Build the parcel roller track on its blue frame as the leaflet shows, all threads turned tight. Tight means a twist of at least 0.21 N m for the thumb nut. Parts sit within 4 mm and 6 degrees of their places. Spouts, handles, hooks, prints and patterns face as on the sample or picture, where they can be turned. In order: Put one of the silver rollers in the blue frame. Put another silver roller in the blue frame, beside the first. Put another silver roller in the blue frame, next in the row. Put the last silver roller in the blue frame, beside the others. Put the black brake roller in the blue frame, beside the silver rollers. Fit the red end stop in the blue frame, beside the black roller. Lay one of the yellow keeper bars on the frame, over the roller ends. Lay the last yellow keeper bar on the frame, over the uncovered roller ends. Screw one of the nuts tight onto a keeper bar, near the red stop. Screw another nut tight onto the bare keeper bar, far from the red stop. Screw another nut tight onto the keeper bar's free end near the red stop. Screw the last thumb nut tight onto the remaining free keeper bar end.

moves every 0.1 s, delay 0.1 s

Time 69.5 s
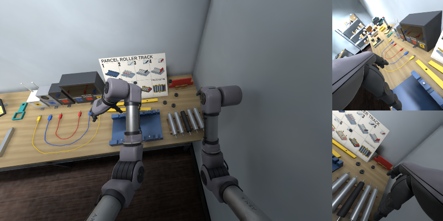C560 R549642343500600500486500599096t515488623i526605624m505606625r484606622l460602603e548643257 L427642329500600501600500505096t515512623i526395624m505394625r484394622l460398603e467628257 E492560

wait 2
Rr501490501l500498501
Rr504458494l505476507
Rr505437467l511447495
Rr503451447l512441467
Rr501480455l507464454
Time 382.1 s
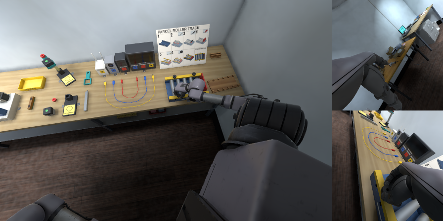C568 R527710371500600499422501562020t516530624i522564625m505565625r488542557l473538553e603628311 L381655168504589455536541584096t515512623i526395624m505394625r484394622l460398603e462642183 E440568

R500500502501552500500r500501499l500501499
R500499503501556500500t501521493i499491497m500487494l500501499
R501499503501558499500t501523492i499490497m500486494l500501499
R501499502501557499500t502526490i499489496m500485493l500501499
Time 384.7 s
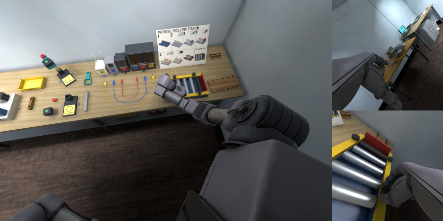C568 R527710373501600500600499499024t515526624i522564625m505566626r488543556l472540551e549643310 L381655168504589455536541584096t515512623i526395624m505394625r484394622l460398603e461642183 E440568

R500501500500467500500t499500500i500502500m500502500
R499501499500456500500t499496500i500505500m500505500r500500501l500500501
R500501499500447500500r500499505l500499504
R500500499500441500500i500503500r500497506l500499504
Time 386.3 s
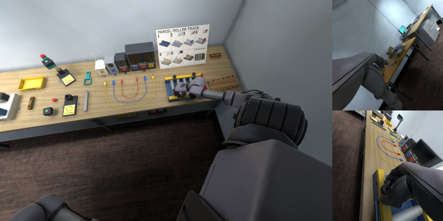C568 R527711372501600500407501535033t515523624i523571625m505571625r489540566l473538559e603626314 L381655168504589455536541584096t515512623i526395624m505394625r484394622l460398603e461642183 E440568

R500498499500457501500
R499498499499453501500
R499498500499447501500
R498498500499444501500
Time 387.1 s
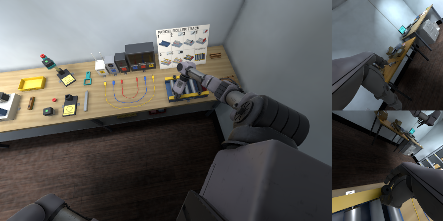C568 R528710372500600501455501411033t515523624i523571625m505571625r489540566l473538559e574628330 L381655168504589455536541584096t515512623i526395624m505394625r484394622l460398603e462642183 E440568

R498499500499454499500
R499500500499470499500
R500500500500487499500
R501500501
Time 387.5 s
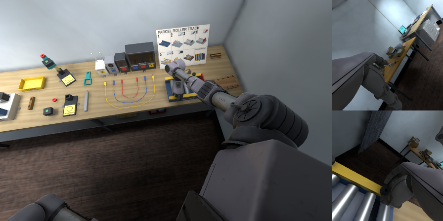C568 R527710372500600499507499400033t515523624i523571625m505571625r489540566l473538559e553631330 L380655168504589455536541584096t515512623i526395624m505394625r484394622l460398603e462642183 E440568

hold
Rt500501500m500498500
R500500500500503500500t500505500i500496500m500495500
R500500500500505500500m500495500
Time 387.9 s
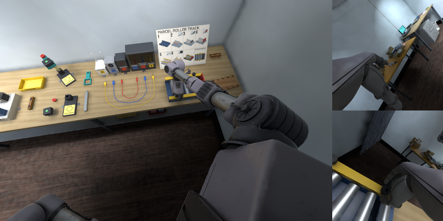C568 R527710372500600500508500400031t515524624i523570625m505570625r489540566l473538559e553631330 L381655168504589455536541584096t515512623i526395624m505394625r484394622l460398603e462642183 E440568

R500500500500508500500t501500500i500496500m500495500
R500500499500512500500t500499500i500496500m500495500
R501500499500521500500i500496500m500494500
R501501500500531500500i500496500m500500499
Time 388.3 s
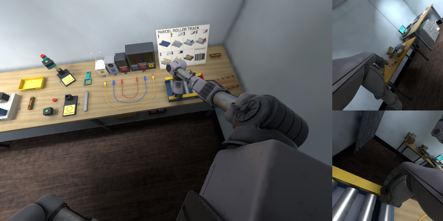C568 R527710372500600500493500400025t515524625i522565625m505564626r489540566l473538559e555631331 L380655168504589455536541584096t515512623i526395624m505394625r484394622l460398603e462642183 E440568

R500500501501543500500i500496500m500501499
R500500501501552500500t501506499i500499500m500495499
R500500501500557501500t502517496i499493498m500489497r500500498l500500498
R499500501500559501500t503526492i499488496m500484494r500500497
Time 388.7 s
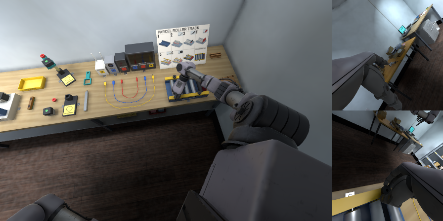C568 R527710371502600500435501424023t515526624i522564626m505565626r489540566l473538559e574628330 L381655168504589455536541584096t515512623i526395624m505394625r484394622l460398603e461642183 E440568

R500500501501556501500t502527490i499486494m500483492r500500497l500500498
R500500501501553501500i499486495r500500497l500500498
R501500501501548501500r500500497l500500498
R501500501501544501500m500483493r500500497l500500498
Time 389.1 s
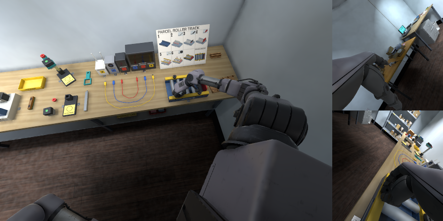C568 R527710371501600499400501492020t515528624i522563625m505564626r489540562l473538556e596622326 L380655168504589455536541584096t515512623i526395624m505394625r484394622l460398603e461642183 E440568

R501500501501542500500r500500497l500500498
R500500502501541500500
R500499502502540500500r500501497l500501498
R500499501502541500500
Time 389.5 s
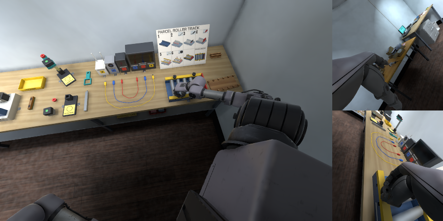C568 R526710371500600499413501549020t516528624i522563625m505564626r489540558l473538554e603626314 L381655168504589455536541584096t515512623i526395624m505394625r484394622l460398603e462642183 E440568

R501500501501545500500
R501500502501551500500r500502499l500501498
R501500502501549499500
R501499501501541499500
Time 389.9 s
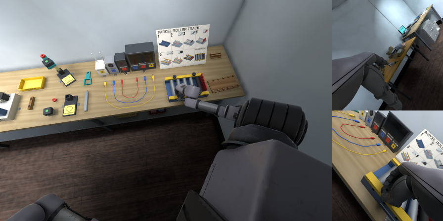C568 R526710372500600500462500592020t515528624i522563625m505564626r488542556l472540552e598636301 L380655168504589455536541584096t515512623i526395624m505394625r484394622l460398603e462642183 E440568

R501499501501536500500
R501499501500534500500
R501499501500533499500
R501499501500534499500
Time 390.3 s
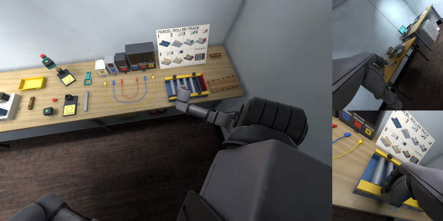C568 R526710372499600500513500599020t515528624i522562625m505564626r488543556l472540551e586643295 L381655168504589455536541584096t515512623i526395624m505394625r484394622l460398603e462642183 E440568

R501499500500534499500
R501499500500534500500
R501499500500534500500
R501499500500534500500
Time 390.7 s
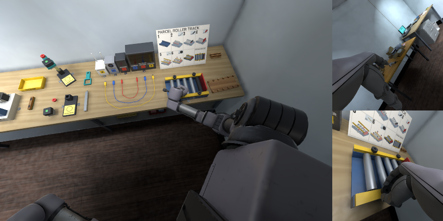C568 R526710373499600501558500581021t514528624i522562625m505564626r488543556l472540551e573647296 L381655168504589455536541584096t515512623i526395624m505394625r484394622l460398603e462642183 E440568

R501499500499534499500
R501499499499533499500i499488496m500482491
R501499499499527499500
R501499498500519500500
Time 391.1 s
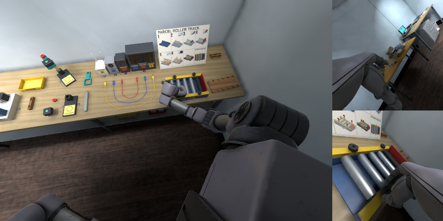C568 R527710373500600501589500546021t510528624i522562625m505564626r488543556l472540551e560647301 L381655169504589455536541584096t515512623i526395624m505394625r484394622l460398603e462642183 E440568

R501499499500514500500t509527491
R501499500500512500500
R500499500499512500500
R500499500499511500500t511527491m500484493
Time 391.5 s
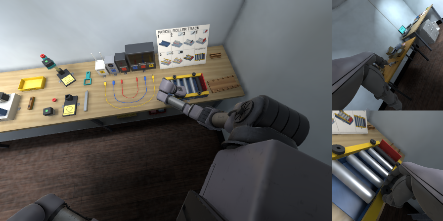C568 R527710373501600501596499527020t510527624i522562625m505563625r488543556l472540551e555646304 L381655168504589455536541584096t515512623i526395624m505394625r484394622l460398603e462642183 E440568

R500500500500496500500
hold
Rt512528491
hold
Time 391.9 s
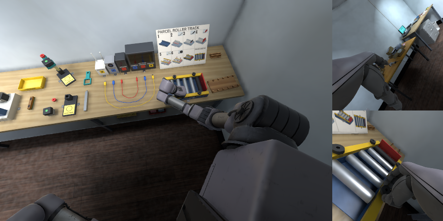C568 R527710373501600501596499529020t512527624i522562625m505562625r488543556l472540551e555646304 L381655168504589455536541584096t515512623i526395624m505394625r484394622l460398603e461642183 E440568

hold
R500500501500505500500
R500500501500510500500
R500500501500512500500
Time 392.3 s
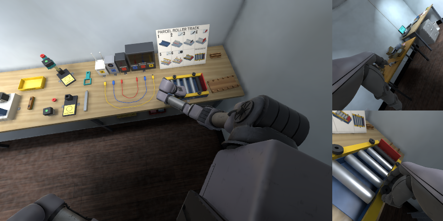C568 R527710372501600500597499526020t512527624i522562625m505562625r488543556l472540551e555646304 L381655168504589455536541584096t515512623i526395624m505394625r484394622l460398603e461642183 E440568

R500500501500512500500t512529489
hold
R500500501500504500500
hold
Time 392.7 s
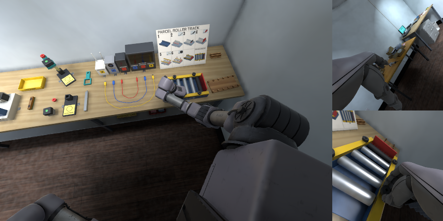C568 R527710372501600500599499514020t511527624i522562625m505562625r488543556l472540551e552645307 L381655168504589455536541584096t515512623i526395624m505394625r484394622l460398603e462642183 E440568

hold
Rt511522493i499491497m500489495
Rt504508499i500497499m500496499
Rt500499500i500501500m500501500
hold
R499500501t501500500i500501500m500501500
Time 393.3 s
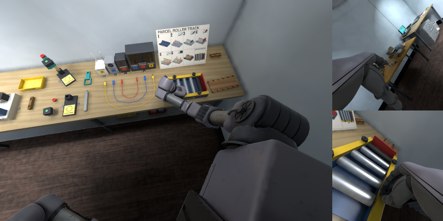C568 R527710373501600500599499513024t510525624i522563625m505563626r488543556l472540551e552645307 L381655168504589455536541584096t515512623i526395624m505394625r484394622l460398603e461642183 E440568

Rt501500500i500501500
Rt501498500i500503500m500503500
Rt502495500i501506500m500508499r500499503l500499502
Rt503497500r500499505l500499504
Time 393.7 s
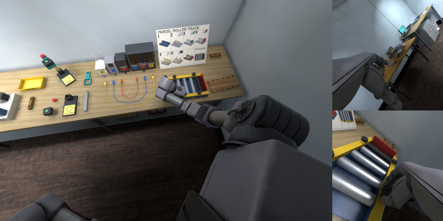C568 R527710373501600500599499512028t511523624i522566625m505566626r488543556l472540551e552645307 L381655168504589455536541584096t515512623i526395624m505394625r484394622l460398603e461642183 E440568

Rt503500500i500504500m500504500r500499505l500499504
R500498499t502502500r500499505l500499505
R500490499m500499500r500499505l500499504
R501482500501500500500t501501500m500499500r500499504l500499503
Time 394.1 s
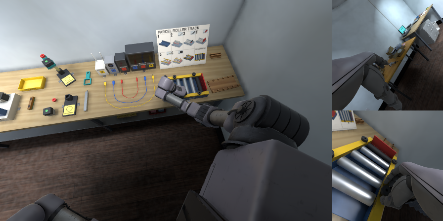C568 R527709373500600500599499512034t514522624i523571625m505572625r489541563l473538557e552645307 L381655168504589455536541584096t515512623i526395624m505394625r484394622l460398603e461642183 E440568

R501478498507500502500l500500502
R501479496513500504500l500500501
R502482493516500504500
R502484493518500505500
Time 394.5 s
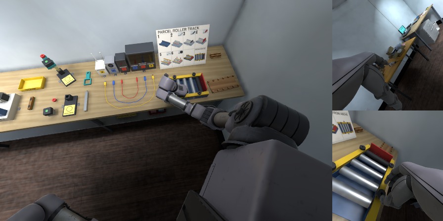C568 R527701372497599513599501512034t515522624i523571625m505571625r489540566l473538559e558646304 L381655168504589455536541584096t515512623i526395624m505394625r484394622l460398603e461642183 E440568

R502486493519500506500
R503487493519500505500
R502487494519500505500
R501488494518500505500
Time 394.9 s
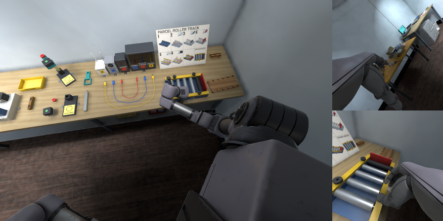C568 R528694370490592539599505513034t515522624i523571625m505571625r489540566l473538559e567648295 L381655168504589455536541584096t515512623i526395624m505394625r484394622l460398603e461642183 E440568

R502488494518500505500
R502489493519500505500
R502489494518500505500
R501490494517500505500
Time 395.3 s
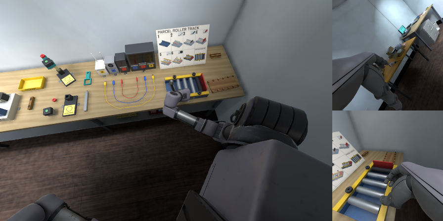C568 R528688368483575564598509516034t515522624i523571625m505571625r489540566l473538559e573649283 L381655168504589455536541584096t515512623i526395624m505394625r484394622l460398603e461642183 E440568

R501492496513500504500
R501494497510500503500
hold
R500500500502500501500
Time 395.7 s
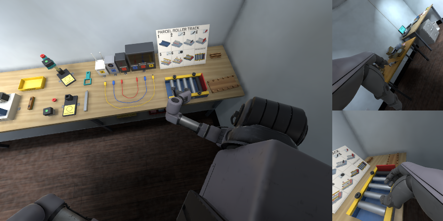C568 R529685367480564574598511517034t515522624i523571625m505571625r489540566l473538559e575649278 L381655168504589455536541584096t515512623i526395624m505394625r484394622l460398603e461642183 E440568

hold
R500500500
hold
hold
